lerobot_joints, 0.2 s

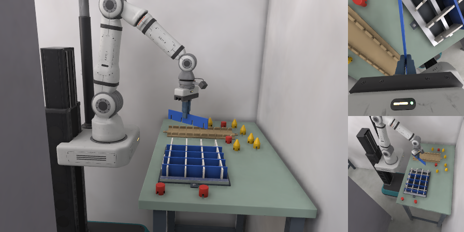R joints 4 0 130 1 49 31, 405 -20 121, 0 1 -100, -59 -81 -1, 4. Torso joints 437. Camera 423 -1237 458, -6 96 -27, 100 6 2
{"j1.pos": 3.9, "j2.pos": 0.4, "j3.pos": 130.3, "j4.pos": 1.1, "j5.pos": 49.5, "j6.pos": 31.4, "grip.pos": 4, "t1.pos": 436.9}

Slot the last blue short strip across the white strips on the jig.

{"j1.pos": 9.8, "j2.pos": 2.6, "j3.pos": 127.8, "j4.pos": 0.0, "j5.pos": 50.0, "j6.pos": 10.7, "grip.pos": 0, "t1.pos": 436.9}
